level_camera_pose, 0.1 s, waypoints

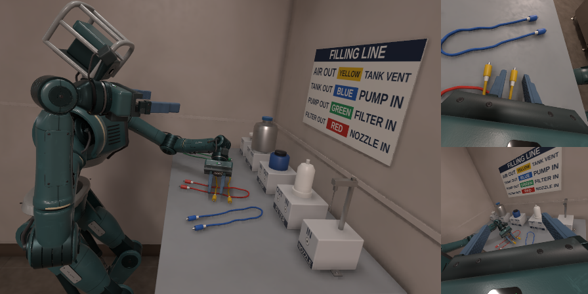R -132 90 619, 71 7 70, 69 8 -72, 110. L 26 461 948, -5 71 -71, -100 0 8, 34. Base. Camera 495, 3 29 96, 100 -10 0
R467523405571507570569508428110 L506615487495571429400500508034 B500500500

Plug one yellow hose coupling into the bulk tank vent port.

L506619485495571429400500508034
